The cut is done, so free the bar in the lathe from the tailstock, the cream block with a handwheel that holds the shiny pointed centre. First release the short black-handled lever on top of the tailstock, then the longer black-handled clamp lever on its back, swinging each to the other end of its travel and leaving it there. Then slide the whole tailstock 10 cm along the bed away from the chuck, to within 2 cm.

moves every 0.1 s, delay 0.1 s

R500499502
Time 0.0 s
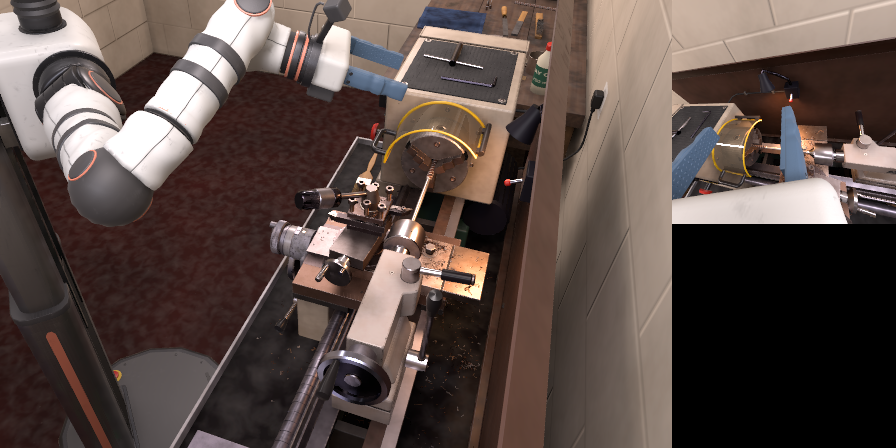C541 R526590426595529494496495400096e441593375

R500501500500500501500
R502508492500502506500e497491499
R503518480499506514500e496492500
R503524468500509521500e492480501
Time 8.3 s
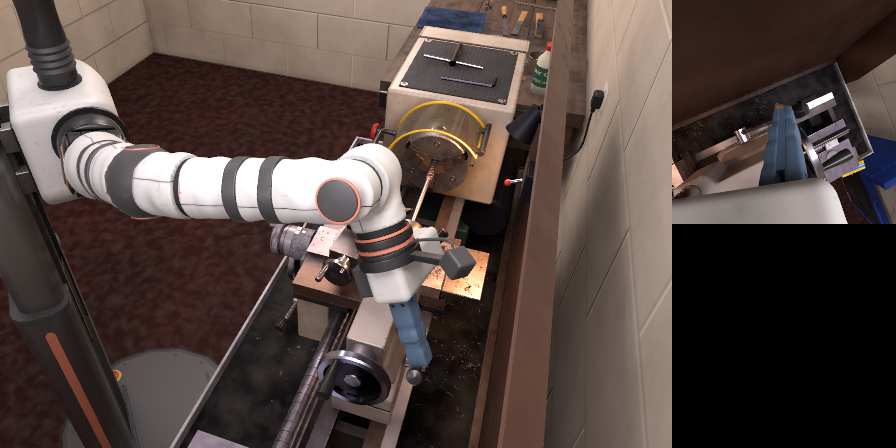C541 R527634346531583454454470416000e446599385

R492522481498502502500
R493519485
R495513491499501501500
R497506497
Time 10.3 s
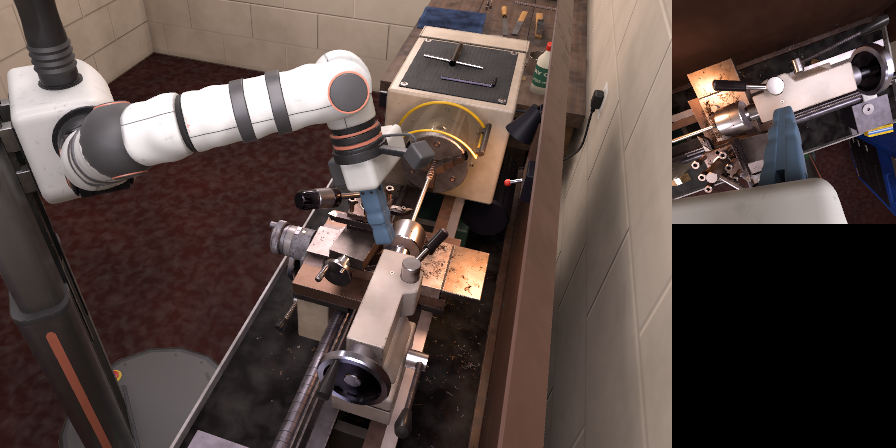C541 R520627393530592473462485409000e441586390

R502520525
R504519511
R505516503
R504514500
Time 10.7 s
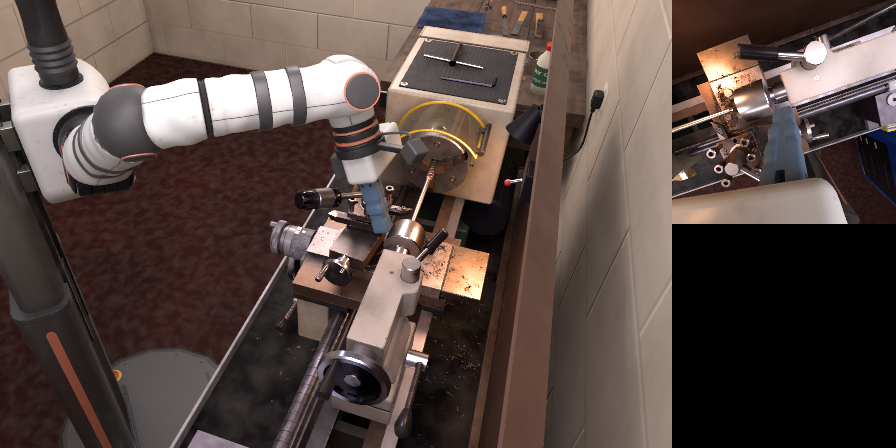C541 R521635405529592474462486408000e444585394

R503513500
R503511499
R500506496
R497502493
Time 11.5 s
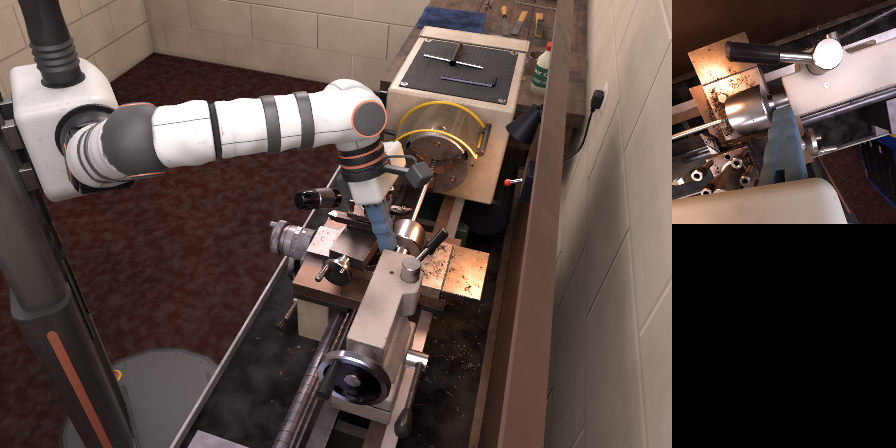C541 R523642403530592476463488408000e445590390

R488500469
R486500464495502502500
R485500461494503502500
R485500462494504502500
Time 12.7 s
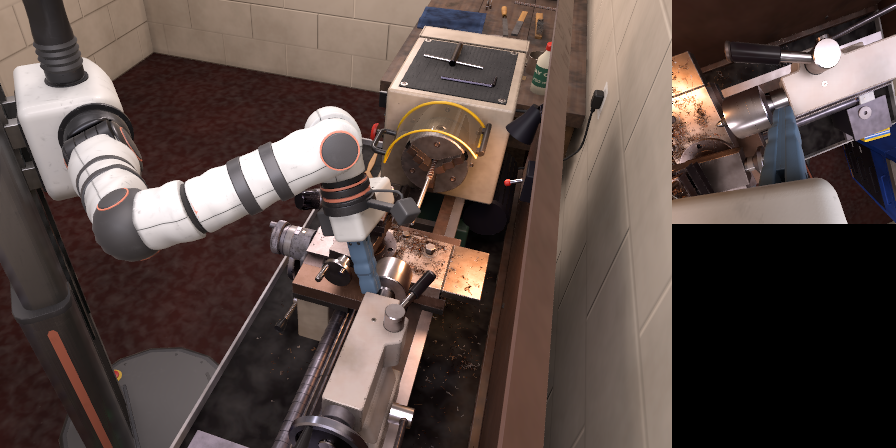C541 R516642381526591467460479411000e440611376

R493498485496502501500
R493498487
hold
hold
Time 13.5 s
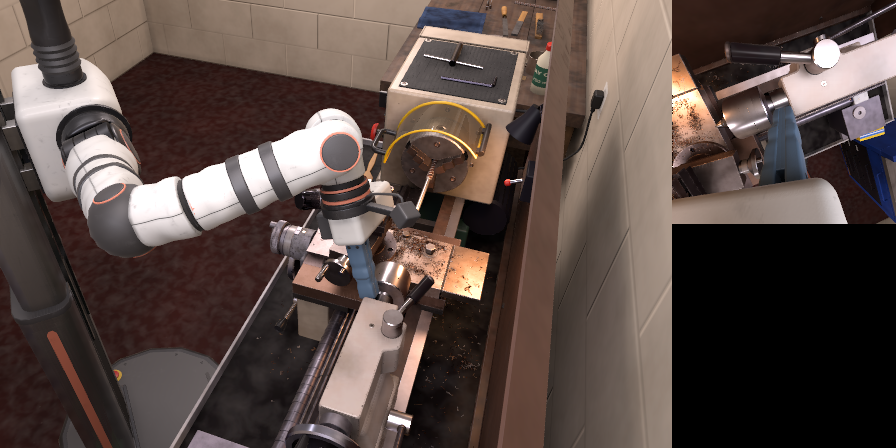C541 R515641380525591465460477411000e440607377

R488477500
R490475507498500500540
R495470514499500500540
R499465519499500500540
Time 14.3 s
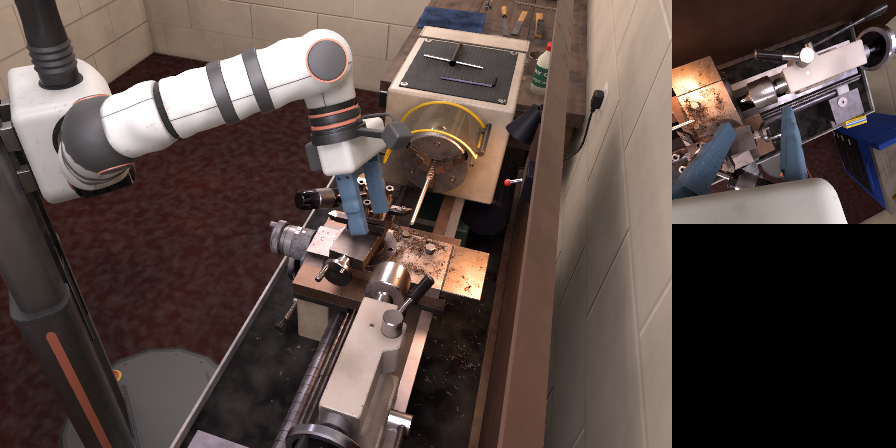C541 R512619388524589462459474412080e437584389

hold
hold
hold
hold
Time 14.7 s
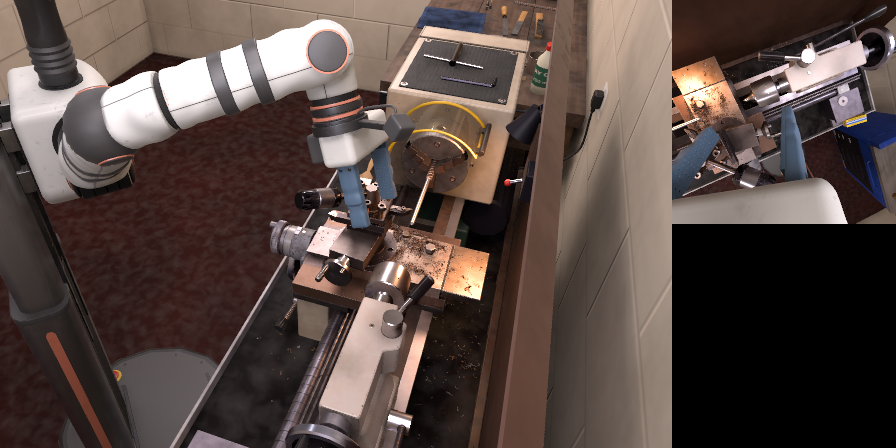C541 R512618388524590463459475412096e437583390

hold
hold
hold
hold
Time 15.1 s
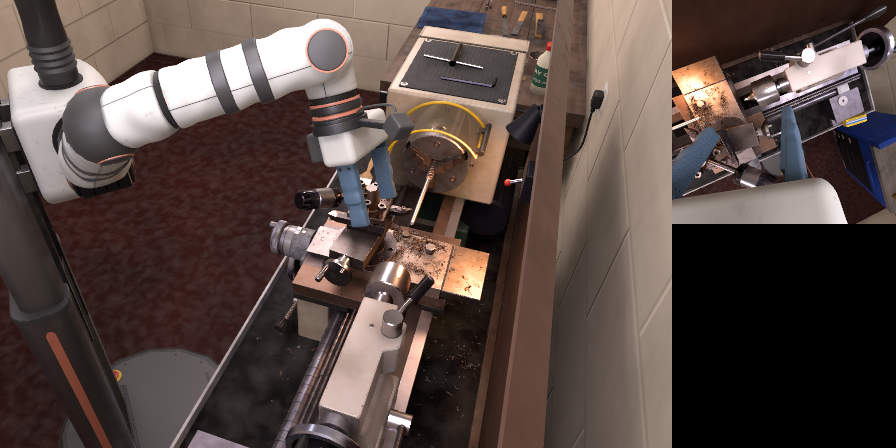C541 R512618389524590463459475412096e437583390

hold
hold
hold
hold
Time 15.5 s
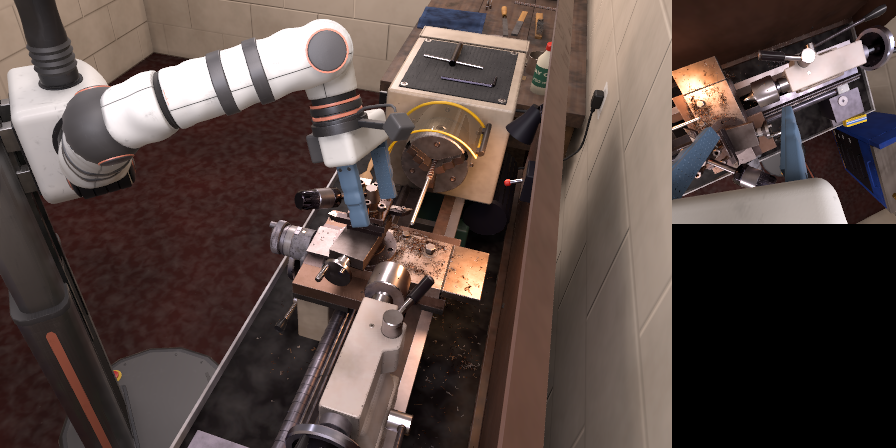C541 R512618388524590463459475412096e437583390

hold
hold
hold
hold
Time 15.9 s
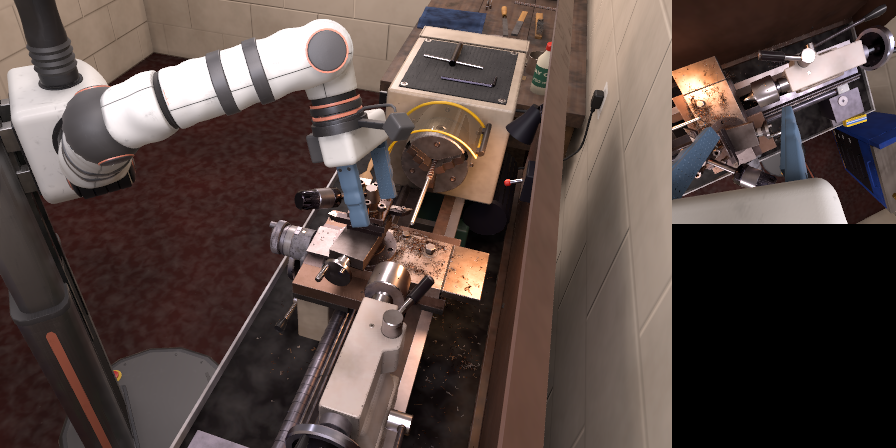C541 R512618388524590463459475412096e437583390

done
